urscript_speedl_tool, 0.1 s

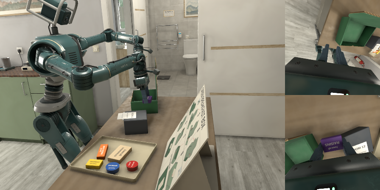R -3 396 1133, 16 99 -4, -18 -1 -98, 59. L -43 339 1561, -2 94 -34, -1 -34 -94, 24. Base. Camera 522, -2 31 95, 100 6 0

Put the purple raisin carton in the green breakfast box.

speedl(in_tool([-0.019, -0.298, 0.011, 0.09, 0.00, -0.29]), a=5) # right
rq_move(140) # right
speedl(in_tool([0.000, 0.000, 0.000, 0.00, 0.00, 0.00]), a=5) # left
rq_move(199) # left
set_base([0.000, 0.000, 0.00])
